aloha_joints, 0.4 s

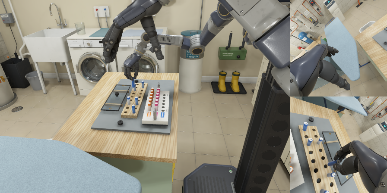R joints 47 45 -60 75 58 -67 -34, 570 -219 138, 0 0 -100, 75 67 0, 8, tips 15 35 125, 24 57 125, 6 59 126, -10 40 59, -21 39 54. L joints 81 90 -48 106 87 -96 23, 420 361 471, 0 0 -100, -100 0 0, 96, tips 15 12 123, 21 -106 124, 4 -106 125, -13 -107 122, -28 -104 102. Torso joints 684. Base. Camera 321 816 627, 15 -85 -50, -99 -15 -5
[1.422, 1.574, -0.845, 1.850, 1.511, -1.677, 0.395, 1.00, 0.015, 0.012, 0.123, 0.021, -0.106, 0.124, 0.004, -0.106, 0.125, -0.013, -0.107, 0.122, -0.028, -0.104, 0.102, 0.827, 0.783, -1.052, 1.306, 1.011, -1.169, -0.589, 0.08, 0.015, 0.035, 0.125, 0.024, 0.057, 0.125, 0.006, 0.059, 0.126, -0.010, 0.040, 0.059, -0.021, 0.039, 0.054, 0.684, 0.000, 0.000, 0.000]

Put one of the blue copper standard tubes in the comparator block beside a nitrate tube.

[1.422, 1.573, -0.845, 1.851, 1.512, -1.677, 0.395, 1.00, 0.015, 0.012, 0.123, 0.021, -0.106, 0.124, 0.004, -0.106, 0.125, -0.013, -0.107, 0.122, -0.028, -0.104, 0.102, 1.008, 0.711, -1.121, 1.612, 1.008, -1.338, -0.553, 0.00, 0.015, 0.047, 0.121, 0.023, 0.052, 0.123, 0.006, 0.052, 0.123, -0.011, 0.042, 0.056, -0.021, 0.040, 0.052, 0.684, 0.000, 0.000, 0.000]
